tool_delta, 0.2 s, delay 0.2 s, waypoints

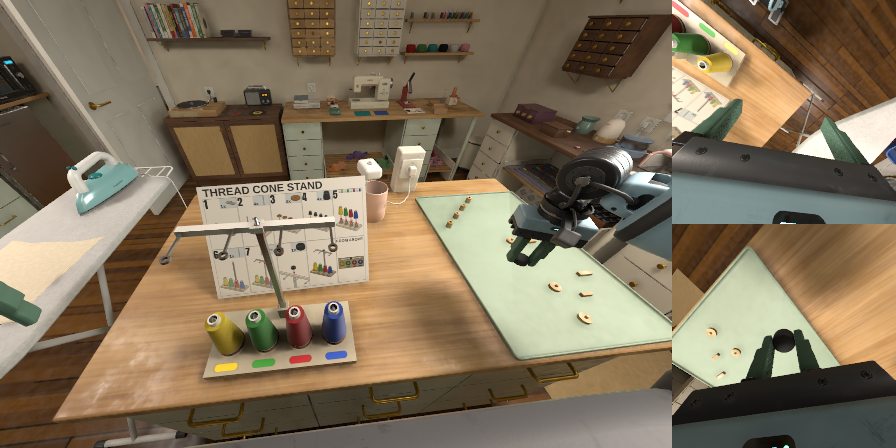R 411 387 317, 1 100 -1, -94 2 34, 28. L -415 253 93, 0 100 0, -86 0 -51, 110. Base. Camera 564, 0 67 74, 100 0 0

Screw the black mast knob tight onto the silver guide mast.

R520545478500500488473 L500500500501500500500 B500500500
